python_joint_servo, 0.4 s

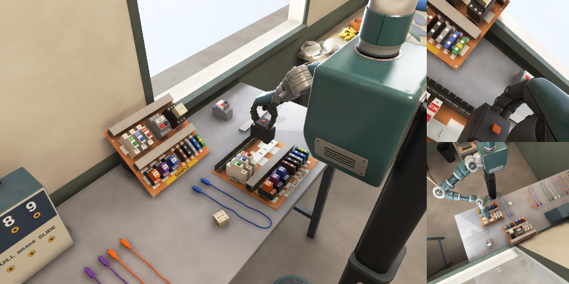R joints 29 72 -64 135 19 -64 73, 394 -206 173, 0 -1 -100, 100 1 0, 39, tips 15 20 124, 24 74 125, 6 74 125, -10 43 56, -22 42 51. Torso joints 847. Base. Camera -97 597 883, 51 -56 -65, -75 -66 -3
arm.servo_j([0.500, 1.262, -1.109, 2.350, 0.325, -1.122, 1.268])
arm.gripper.move(0.039)
arm.move_thumb(0.015, 0.020, 0.124)
arm.move_index(0.024, 0.074, 0.125)
arm.move_middle(0.006, 0.074, 0.125)
arm.move_ring(-0.010, 0.043, 0.056)
arm.move_little(-0.022, 0.042, 0.051)
torso.move(0.847)
base.move(0.000, 0.000, 0.000)

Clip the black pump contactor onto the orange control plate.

arm.servo_j([0.379, 1.319, -1.134, 2.103, 0.222, -0.786, 1.287])
arm.gripper.move(0.024)
arm.move_thumb(0.017, 0.043, 0.119)
arm.move_index(0.023, 0.062, 0.123)
arm.move_middle(0.006, 0.064, 0.122)
